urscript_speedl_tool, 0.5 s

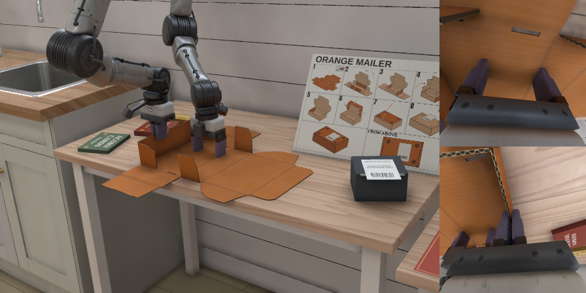R -214 547 1520, 0 100 1, -78 -1 63, 4. L -67 600 1511, 0 100 0, 77 0 -64, 79. Base. Camera 1395, -2 36 93, 100 6 0

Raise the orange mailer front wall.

speedl(in_tool([0.000, 0.001, 0.003, 0.00, 0.00, 0.00]), a=5) # right
rq_move(255) # right
speedl(in_tool([0.003, 0.009, -0.031, 0.00, 0.00, 0.00]), a=5) # left
rq_move(11) # left
set_base([0.000, 0.000, 0.000])
